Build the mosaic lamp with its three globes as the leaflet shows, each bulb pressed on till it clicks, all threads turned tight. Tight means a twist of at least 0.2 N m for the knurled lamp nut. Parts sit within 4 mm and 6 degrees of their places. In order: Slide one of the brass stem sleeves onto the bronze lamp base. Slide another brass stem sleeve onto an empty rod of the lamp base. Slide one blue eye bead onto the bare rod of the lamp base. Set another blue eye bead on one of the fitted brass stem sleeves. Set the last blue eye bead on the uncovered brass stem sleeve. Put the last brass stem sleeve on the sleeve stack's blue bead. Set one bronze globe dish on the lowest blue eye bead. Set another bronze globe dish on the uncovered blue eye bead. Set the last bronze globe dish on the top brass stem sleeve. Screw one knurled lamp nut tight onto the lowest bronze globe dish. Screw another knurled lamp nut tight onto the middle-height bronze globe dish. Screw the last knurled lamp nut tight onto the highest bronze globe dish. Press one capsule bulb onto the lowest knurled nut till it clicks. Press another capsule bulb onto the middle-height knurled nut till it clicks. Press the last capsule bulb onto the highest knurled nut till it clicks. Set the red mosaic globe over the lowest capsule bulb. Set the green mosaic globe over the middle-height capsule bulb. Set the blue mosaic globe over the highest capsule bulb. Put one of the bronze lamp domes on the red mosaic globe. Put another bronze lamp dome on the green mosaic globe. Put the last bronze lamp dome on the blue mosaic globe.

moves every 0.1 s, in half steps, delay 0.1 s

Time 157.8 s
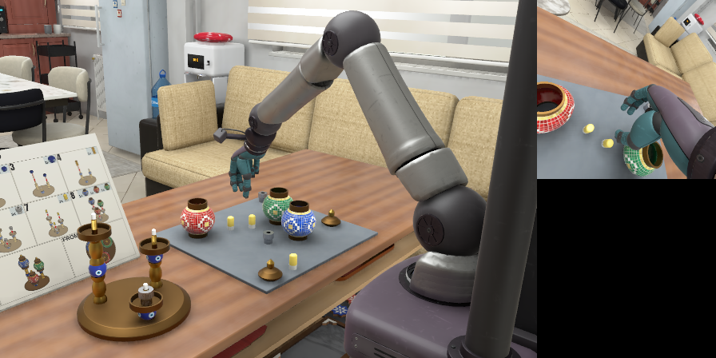C518 R484616581501600500458500591037t514521624i524573625m506573626r490540566l479539559e537516494

R543522631501492501500
R542524629501492501500
R540526625501492501500
R537530611
R528532580
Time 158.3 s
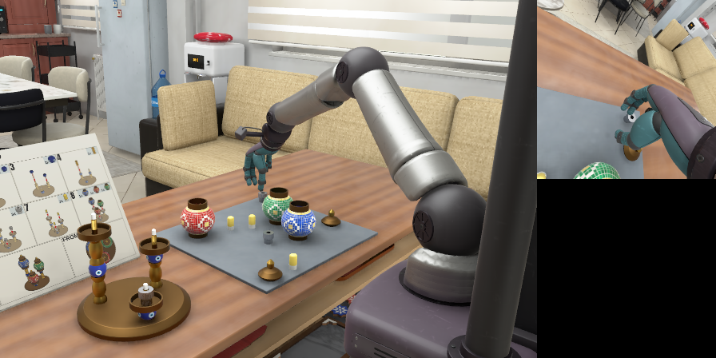C518 R491620606500600500453500588037t514521624i524573625m506573626r490540566l479539559e546534514

R518530548501498501500
R507518521
R504508507
R500502500500500500500
hold
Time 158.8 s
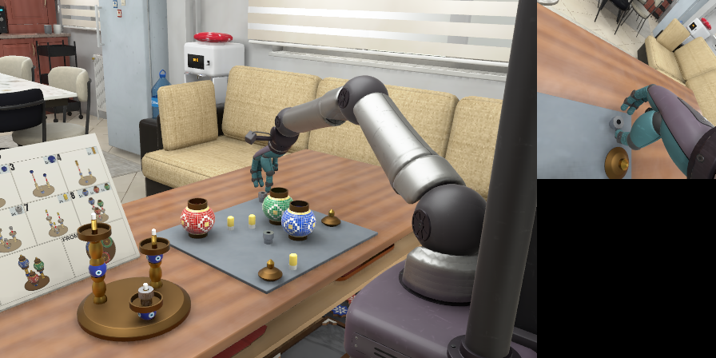C518 R496626620500600500451500587037t514521624i524573625m506573626r490540566l479539559e548546521

hold
R500510497
R501520496t501505500i500494500m500494500
R501528496
R500526497i500494500m500494500
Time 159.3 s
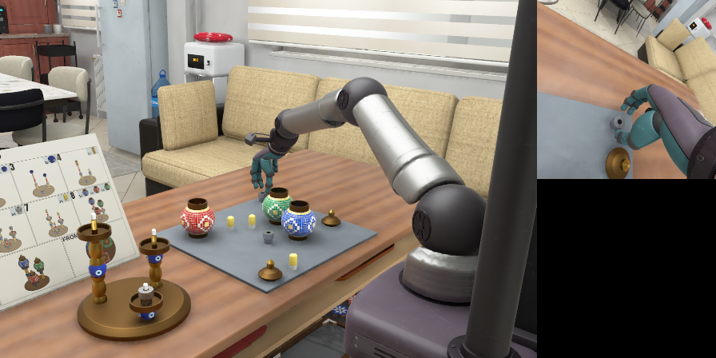C518 R496628620500600500451500587035t515521624i524572626m506572626r490540566l479539559e548547522

R500518497t500504500i500494500m500494500
Rt500504500i500494500m500494500
Rt500504500i500494500m500494500
Rt500499500i500494500m500499500
Rt500504499i499498499m500497498
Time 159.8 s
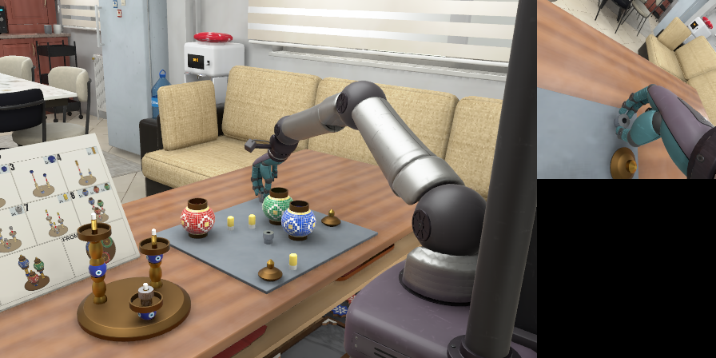C518 R496632620500600500451500587021t515527625i524562626m506563626r490540566l479539559e547549522

Rt501511497i499496498m500495497r500500498l500500498
Rt501516496i498495498m500493497r500500497l501500497
Rt501512497i499496498m500495498
R501498496i499495498r500500497l501501497
Rr500500497
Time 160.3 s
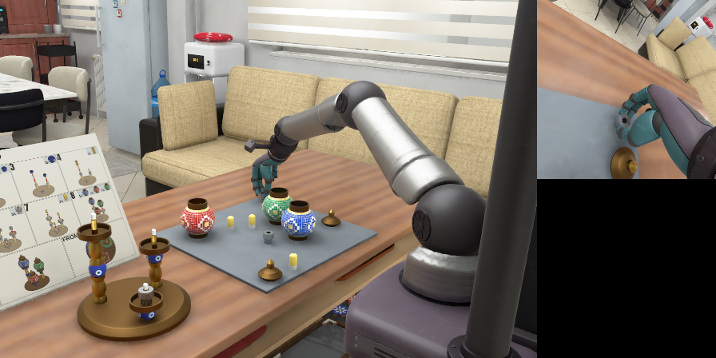C518 R496632620500600500451500587019t515528624i524561625m506562625r491540563l479539557e547549522

Ri499495499m500494498l500500498
R500498497r500500497l500500498
hold
Rr500500497l500501498
hold
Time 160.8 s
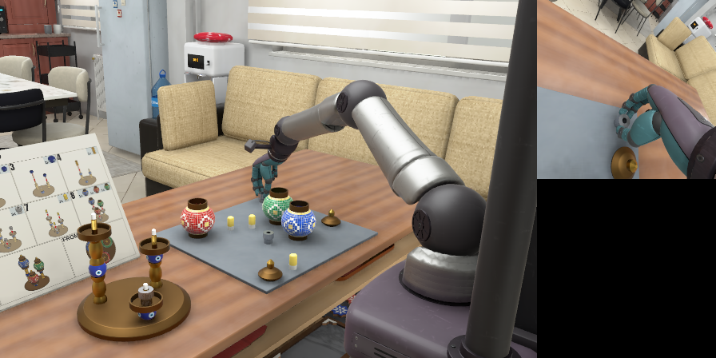C518 R496632619500600500451500587019t515528624i524562625m506563625r491540559l479540554e547548522

R500490497
R501480496r499501499l500501499
R494466477500498500500
R482456447500492500500
R469450414500482500500r500501499l500500499
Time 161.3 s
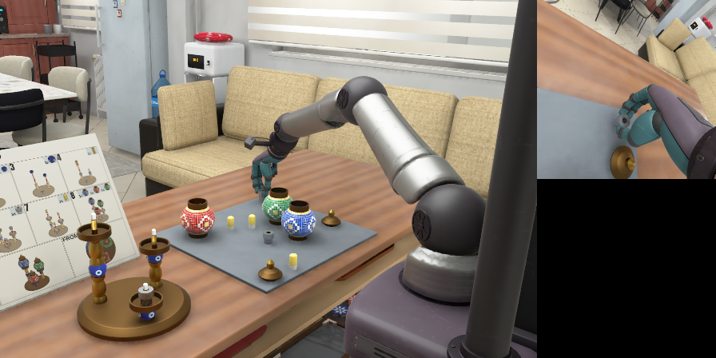C518 R495629618500600500450500587019t515528624i524562625m506563625r490541557l478542552e548546521

R460452392500472500500
R457458381500464500500
R455464379500458500500t500512497i499494498r500502499
R457466381500454500500t500514496i499493498m500493497
R458468385499452501500t501515496m500492497
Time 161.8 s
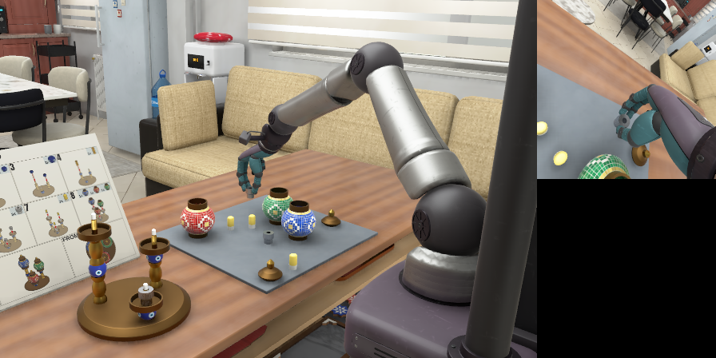C518 R487620596500600501432500574019t515528624i524561625m506563625r490542556l478541551e552529513

R460470392499452501500i499493498
R463470397499452501500
R464472402500452500500t501515496
R466472403500452500500
R466474406499452499500
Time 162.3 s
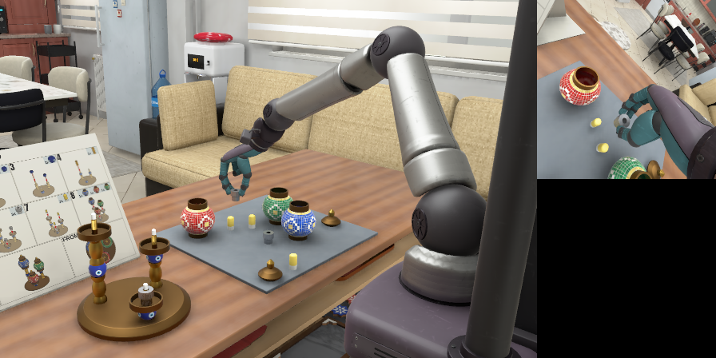C518 R479614574500600501412500547018t515528624i524561625m506563625r490543556l478541551e560522509

R466474409497452500500e527500504
R467474410499452501500e524502504
R469474411499452501500e520502505
R470474410500454500500e513502504
R467474410500454500500e506502503
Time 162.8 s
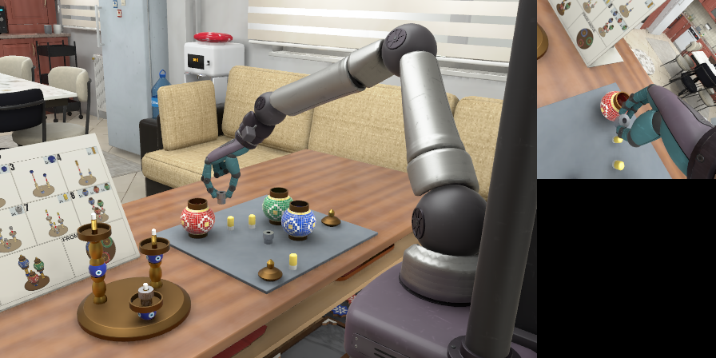C518 R472609555500600500401500514018t515528624i524561625m506563626r490543556l478541551e565520509

R467476410500454500500
R467474410500452500500
R467474407497452500500
R466474406497452500500
R466474403499452501500
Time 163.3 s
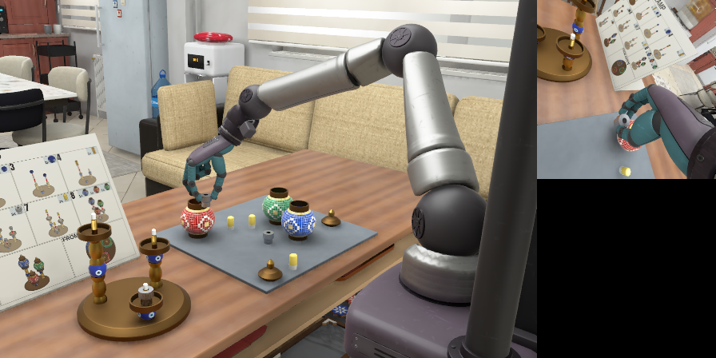C518 R465604537500600500402500480018t515528624i524561625m506563626r490543556l478541551e565521509

R464472402500452500500
R464472399500454500500
R461470393500454500500
R460470386500454500500
R457468381500454500500
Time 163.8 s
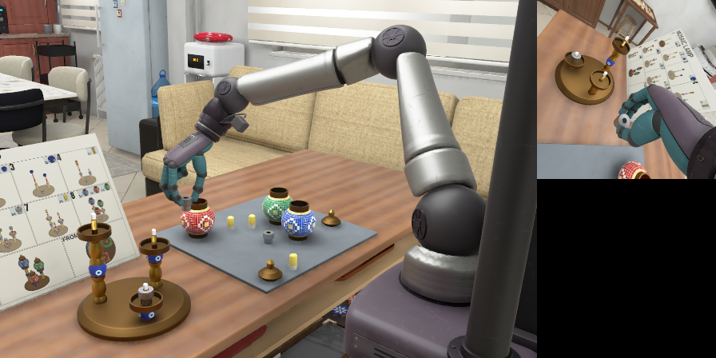C518 R458599518500600500412500452018t515528624i524561625m506563626r490543556l478541551e560521509

R457468381500458500500
R458472382500462500500
R464484399500470500500
R475500425
R486510456497478500500
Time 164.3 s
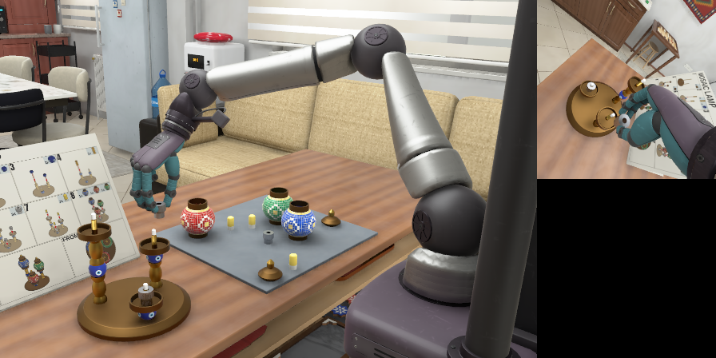C518 R448594492500600501431501427018t515528624i524561625m506563626r490543556l478541551e551521506

R495508479497460500500
R498504493499428501500
R501500499500398500500
R503500500500386500500
R503500500499394499500t502515496
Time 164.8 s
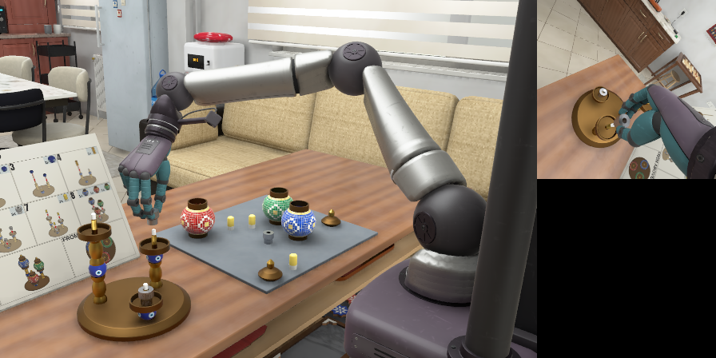C518 R447595489500600500469500405018t515528624i524561625m506563626r490543556l478541551e541529508

R503500500499422499500
R503498500499454499500
hold
Rt501513497i499494498m499493497
Rt501510498i499495499m499494498
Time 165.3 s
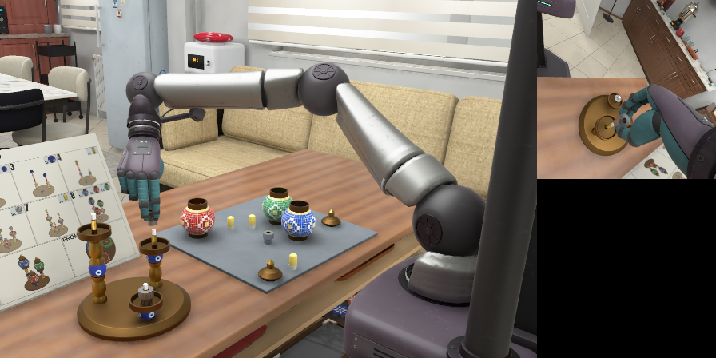C518 R447595489500600499512499401018t516528624i524561625m506562625r490543556l478541551e527539507

hold
Rt501511497
Ri499495498
hold
R504500501501500501500
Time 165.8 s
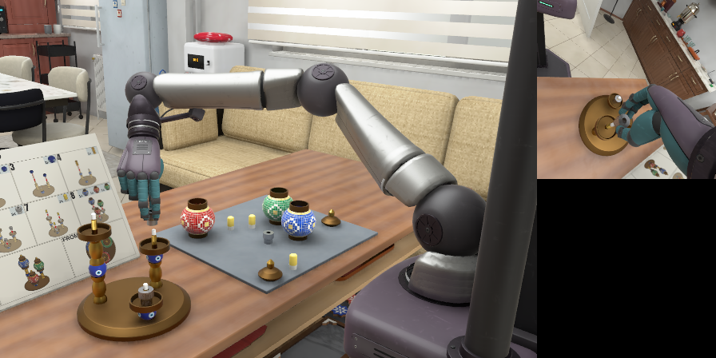C518 R447595489500600499512499401019t516528624i524561626m506562626r490543556l478541551e527539507

hold
R504498501
hold
hold
R504506501501500501500
R504514501501500504500
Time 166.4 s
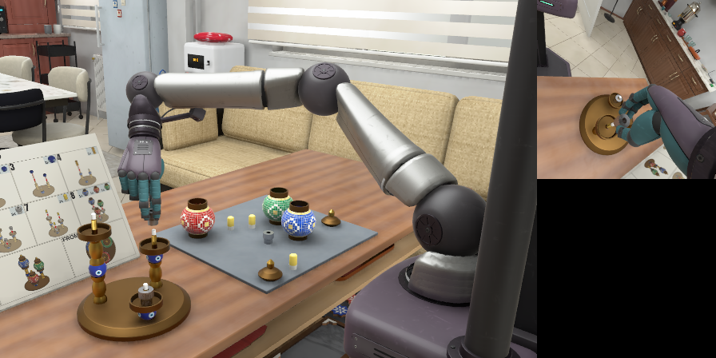C518 R447595489500600500512500401019t516528624i524561625m506562626r490543556l478541551e527539507

R504520501
R504526501
R503536500
R503544500
R503542500
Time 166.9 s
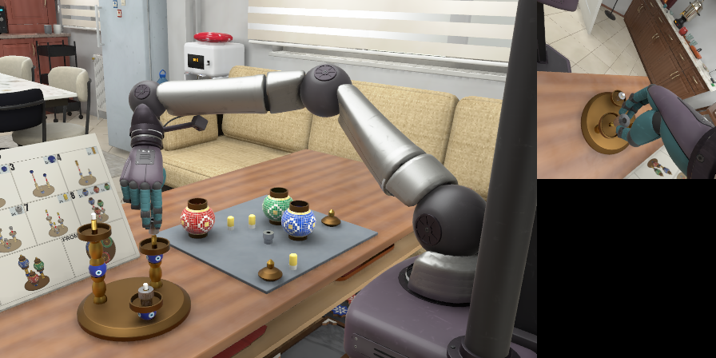C518 R447601489498600501512501401019t516528624i524561625m506562626r490543556l478541551e528540508

R504536499e497522511
R503522500t500510498
hold
hold
Rt500511497
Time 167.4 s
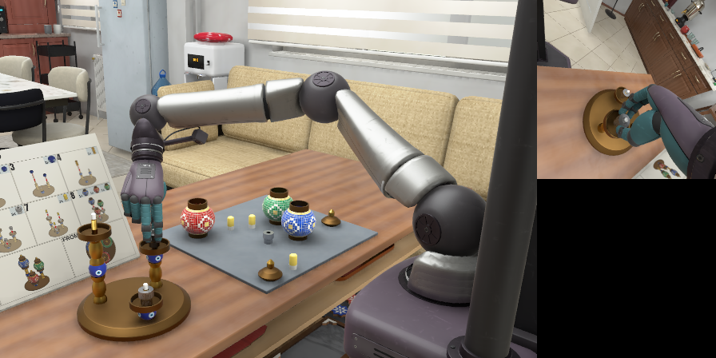C518 R447607489498600501512501401019t515528624i524562625m505563626r490543556l478541551e528543510

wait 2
R503500500500524500500t500513496i499493498m500493497
R503500500500552500500t500514496m500492497
R503500500501588501500
R501498499501614501500t501515496
R500498500501632501500t502517495i498492497m500491496
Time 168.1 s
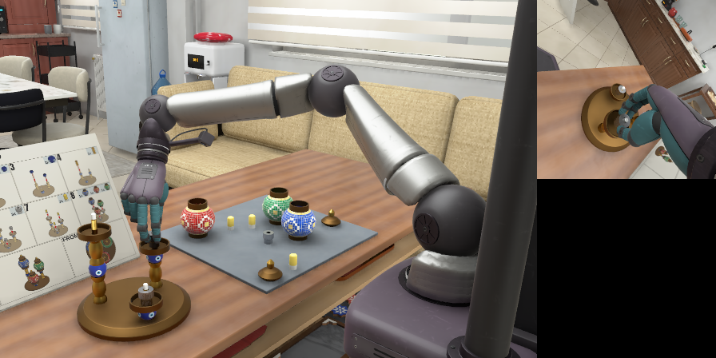C518 R447607489498600502489501401018t514529624i525561625m506562626r490543556l478541551e534539511

R500500500499640501500t503518495
R501500501499642501500m500491496
R503500500500640503500
R503500500500626503500
R503500500500614503500
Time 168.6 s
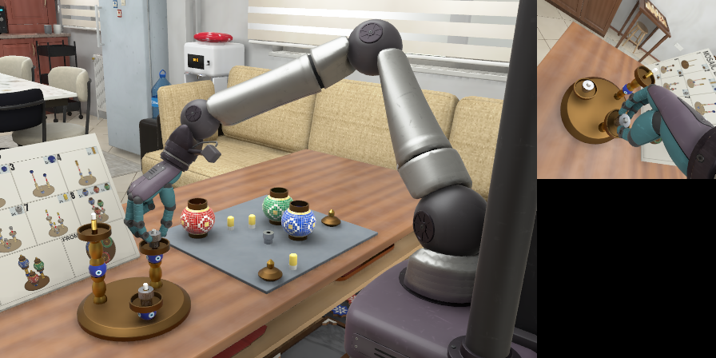C518 R447607489502600503412503453017t514529624i524561625m505562625r490543556l478541551e548516500

R503500503501602501500e460428342
R504500501501594501500e455448345
R504500501501588501500e454466355
R503498500501584501500e454480366
R503500500503586500500t504517495e454494378
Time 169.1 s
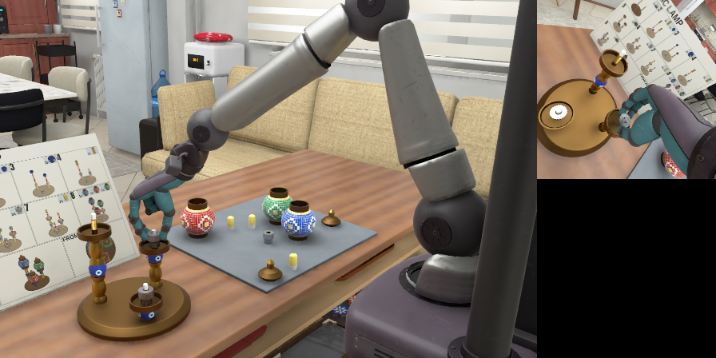C518 R447607489502600501402502519017t514529624i524561625m505562625r490543556l478541551e541501469

R503500500503588500500
R501498501503592500500
R503498503504604499500
R503498503504620499500
R503498503504632499500
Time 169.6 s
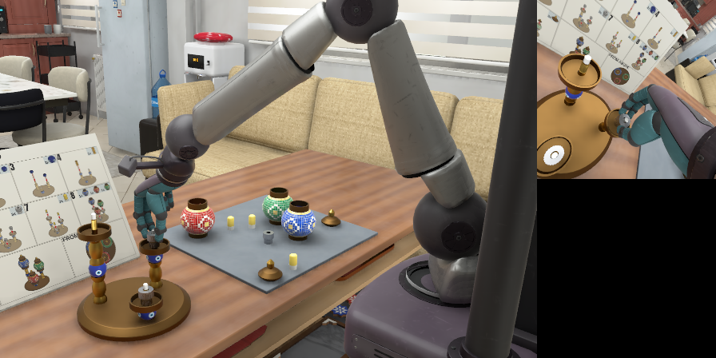C518 R447607489502600499438502578017t514529624i525561625m505562625r490543556l478541551e532501447

R504498501504638499500
R503498500503640497500e405574475
R503498500503640497500
R504498499501628496500t504519494m500492497
R504500499500606497500t504517495i498493498m500493497
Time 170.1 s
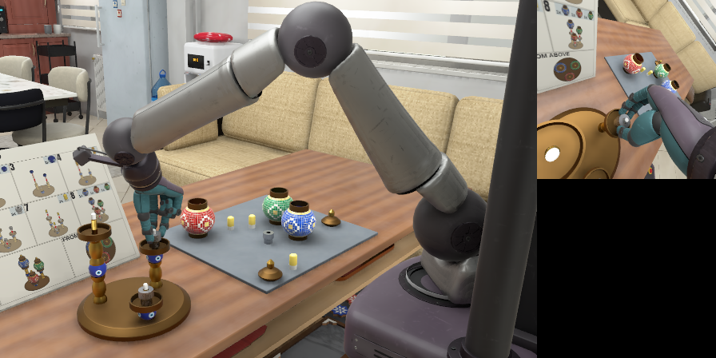C518 R447607490501600498529502596018t514529624i524560625m505562625r490543556l478541551e515513438

R504500499500572497500t502508498i499497499m500497499
Rt500499500i500501500m500501500
R503498500500498497500t500497500i500502500m500502500
R503498497500464497500t501496500i500505500m500504500
R503498497500426500500t501494500i500509500m500509500r500499502l500499501
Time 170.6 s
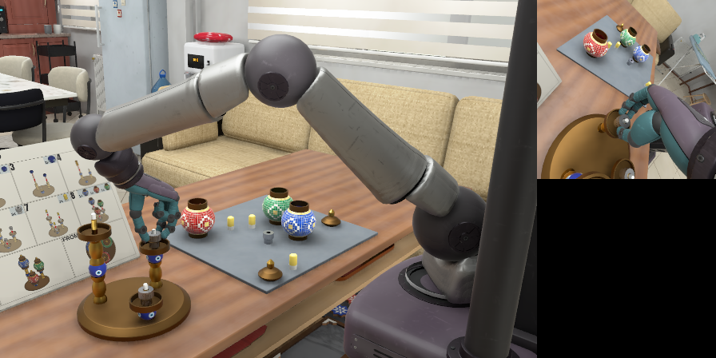C518 R447607490501600498570501571021t513526624i524562625m505563626r490543556l478541551e506522440

R503500497500394500500t501495500m501507500r500498506l501498505
R504498499500374500500t501498500r500499505l500499504
R503498497500362500500r500499503l500499503
R503498497500360500500t500501500r500498504l500500502
R503498497501358501500
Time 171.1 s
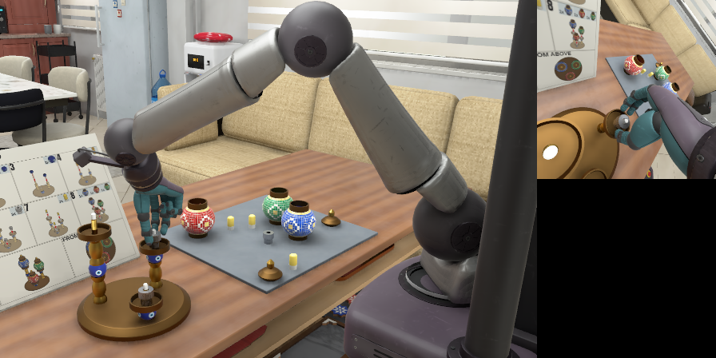C518 R447607490502600499507501600035t515521624i524571625m506571625r490541561l478540555e519510438

R504498496501370501500
R504498496500384503500r500500502l500500502
R503498497500398503500
R503496500500408503500r500501501
R501496501500414503500r500501501l501500501
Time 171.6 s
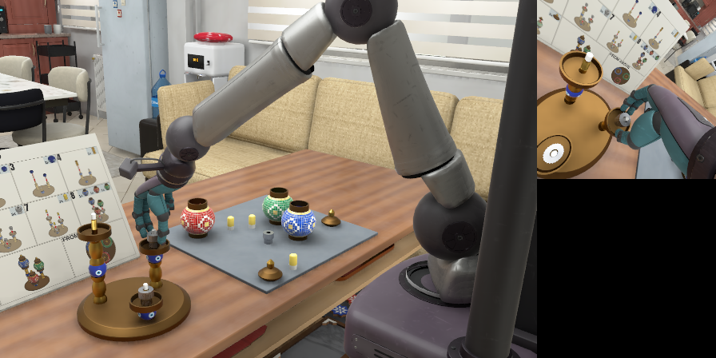C518 R447608489503600500427502568034t515522624i524571625m506571625r490539565l478540558e534501450

R501496501500418503500l501500501e548506626
R501496501499418501500e548520635
R501494501499412501500l500499501e549536645
R500494503497408503500
R500492503496400504500
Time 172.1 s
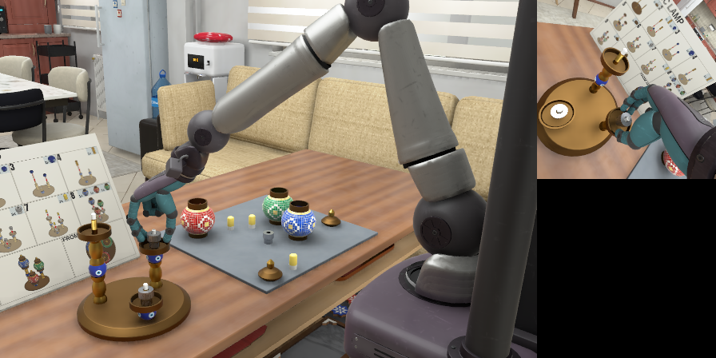C518 R447608489503600502401503514034t515522624i524571625m506571625r490540566l479539559e543502475

R500490503494386503500
R501490504494372503500
R501492504494364503500
R503494506496360501500
R503496506496360501500
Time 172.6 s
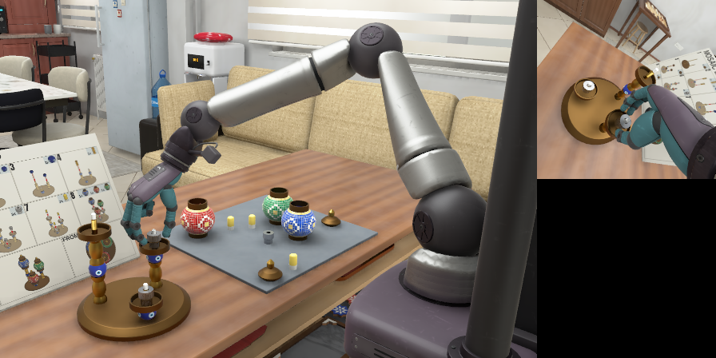C518 R447608489501600502422502437034t515522624i524571625m506571625r490540566l479539560e548523507

R503498503496364499500t500505500i499496500m500495500
R504500501496382499500
R504500501497408497500i500496500m500495500
R504500501497444497500t500504500i500496500m500494500
Rt500504500i500496500m500495500
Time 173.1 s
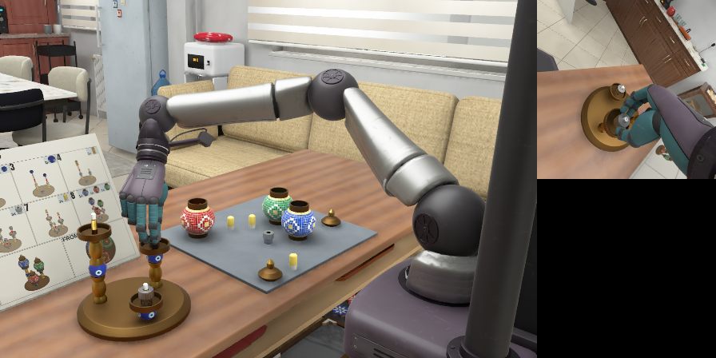C518 R447607489499600501500501400025t515526624i524567625m506567626r490540566l479539560e531543512

Rt500504500i500496500m500494500
R503498500t500499500i500496500m500500499
Rt500505499i500499500m500496498
Rt501513497i499496499m500493497r500500497l500501498
R503500500500516500500t501517495i499495498m500491497l501500497
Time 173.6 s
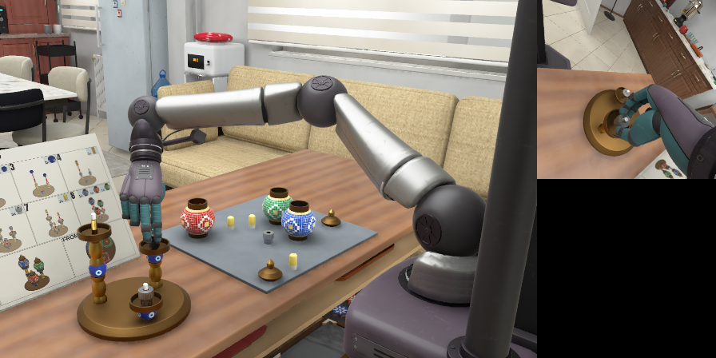C518 R447607489500600500512500401021t515527625i524563626m506564626r490540566l479539560e527545510

R503498500500542500500t501513496m500492497l501501497
R503498500501576501500t501514496i499494498m499491497r500500497l501501497
R503498500501606501500
R503498500501626501500t502515496r500500497l500500498
R503498500499638501500t502517495i499493498m500490496r500500497l500500498
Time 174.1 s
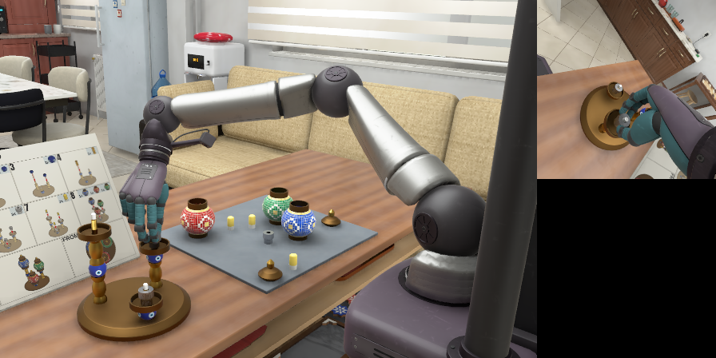C518 R447607489500600501477501403019t515529624i524563625m506563626r490540562l479540555e536539512

R503498500499642501500t502519494i499492498l500500498
R504500499499642501500m500490496r500501497l500501498
R504500499501632501500l500501498
R504500499501618501500
R504500501501606501500t504519494r499501499l500501499
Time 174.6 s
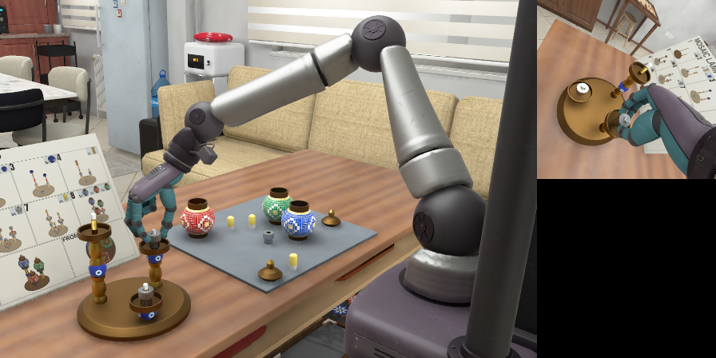C518 R447608489502600500406502465018t513529624i524562625m506563626r491541558l479541552e549514498

R504500501500596503500e456432338
R504498501503588503500e453454347
R503498500503582503500t505519494r500501499
R503498500501580501500e455486368
R503498500501584501500
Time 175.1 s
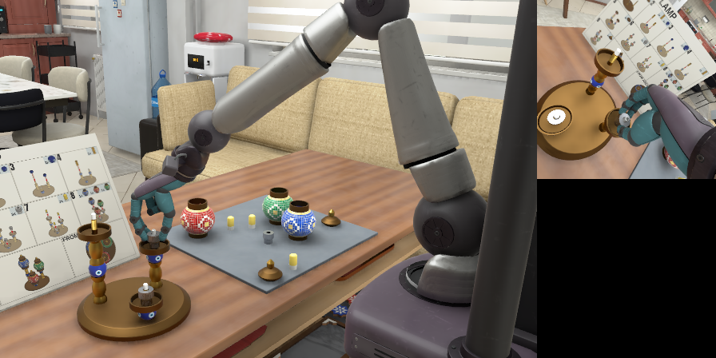C518 R447608489501600500405501533018t514530624i525562625m506563625r490542557l478542551e541501466

R503498500503588500500e453508388
R501498499503594500500
R501498499503608500500
R503498500503624500500
R501498501504636499500
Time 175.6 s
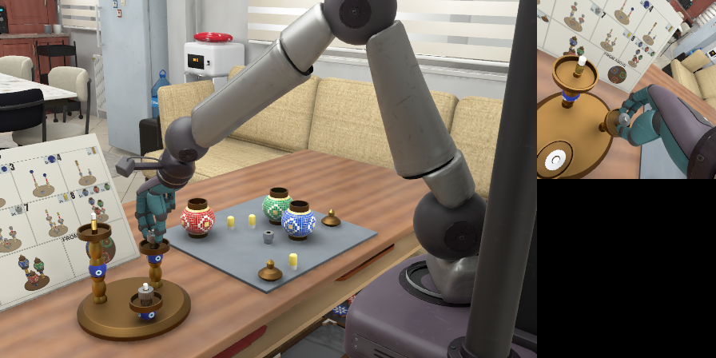C518 R447608489500600498444501583018t515530624i525562625m506563625r490542556l478542551e531502444

R500498500504640499500
R501498499504642499500
R501498499501636499500
R501498499501618499500
R501498499500594497500t503514496i498495498m500494497
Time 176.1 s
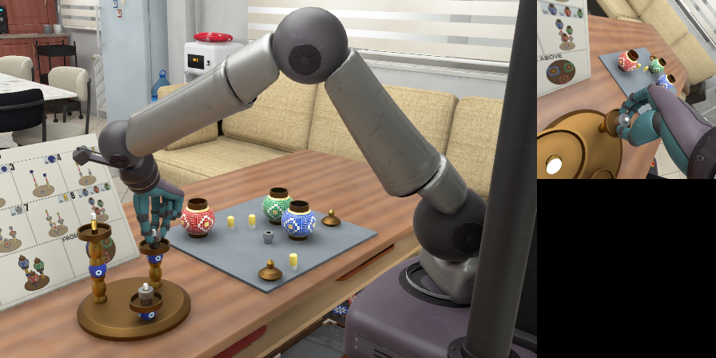C518 R447608489499600500537500593018t515529624i524562625m506562625r490542556l478542551e514515435

R501498499500558497500t501504499i499498499m500498499
R503498500500524500500t500498500i500501500m500501500
R503498500500484500500t500496500i501503500m500503500
R503498500500450500500t501495500i500506500m500506500r500500501
R501498499500412500500t501493500i500508500m500509499r500498503l500500503
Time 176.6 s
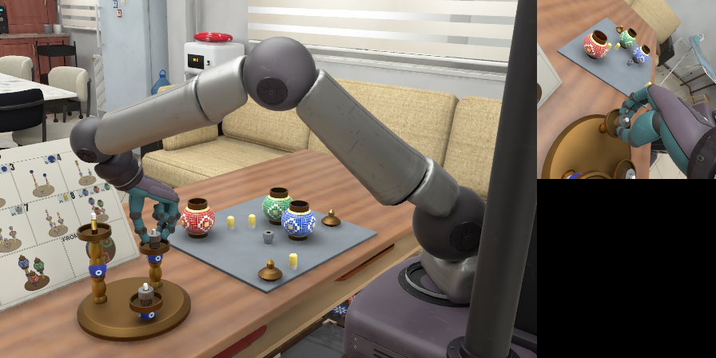C518 R447608489500600500569500572022t514526624i524563625m506564626r490542556l478542551e506523437

R501498499500384500500t501497500m500506499r500498506l500499504
R504496499500368500500m500503500r500499504
R503498497500360500500i499501500r500500503l501498505
R504498496500358500500r500500502l501498503
R504498496500362500500m500499500r500500502l501499503
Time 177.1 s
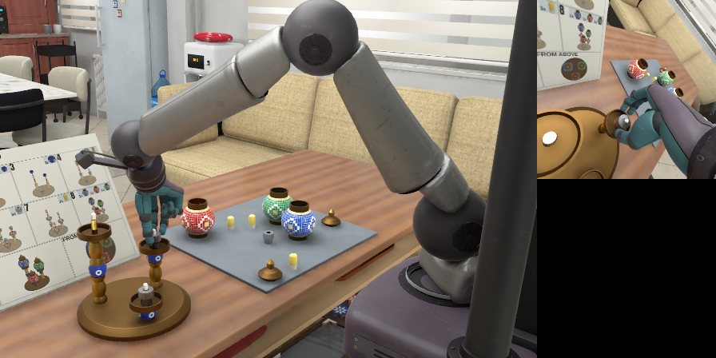C518 R447608490500600500499500600035t515522624i524571625m506572625r490541561l478540556e521509435

R504498496501376501500r500500502l500500502
R503498497500390503500r500500502l500500502
R501496499500402503500r500500502
R501496501500410503500r500500502
R503494503500416503500e549500622
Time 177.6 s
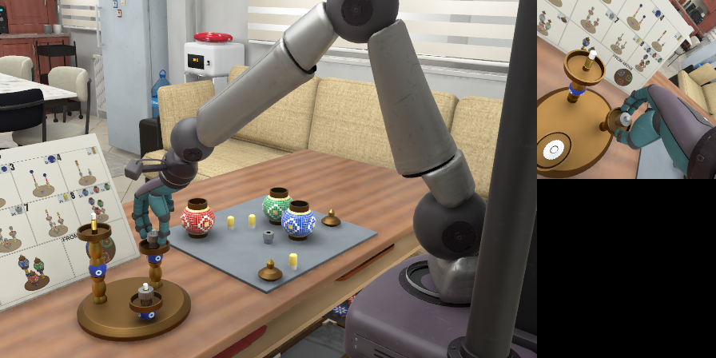C518 R447608489501600499428501569034t515522624i523571625m506571625r490540565l479539559e534500451

R503494503500420503500
R501494501500418503500e548526638
R499494501499414501500
R499494501497408503500
R500492503497396503500
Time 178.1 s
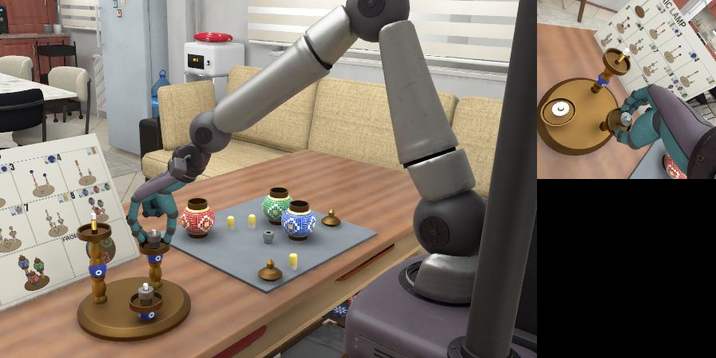C518 R447609489502600501400502510034t515522624i523571625m506571625r490540566l479539560e544503477

R501490504497382503500
R501490504497370503500
R501492504496362501500
R503494506496358501500
R503498506494358500500
